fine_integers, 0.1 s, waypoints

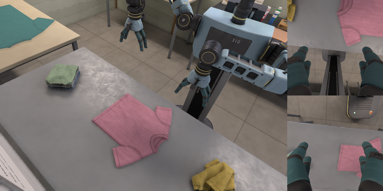R 304 -413 279, 0 0 -100, 0 100 0, 112, tips 19 -66 131, 19 66 131, -19 66 131, -19 -66 131. L 411 -19 229, 0 0 -100, 0 -100 0, 112, tips 19 66 131, 19 -66 131, -19 -66 131, -19 66 131. Base. Camera 994 47 787, -60 -31 -74, -54 84 9
30378,-41325,27862,-10,-31398,-3,11170,1859,-6583,13116,1857,6569,13122,-1857,6569,13122,-1857,-6567,13122,41140,-1866,22930,-31407,-10,42,11170,1856,6610,13104,1857,-6606,13105,-1857,-6607,13105,-1857,6614,13101,0,0,0

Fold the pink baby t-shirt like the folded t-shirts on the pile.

30317,-41277,27895,-11,-31409,-2,11170,1859,-6583,13116,1857,6567,13123,-1857,6567,13123,-1857,-6567,13123,41108,-1864,22949,-31409,-10,18,11170,1856,6610,13104,1857,-6606,13105,-1857,-6607,13105,-1857,6614,13101,2544,-5255,-367
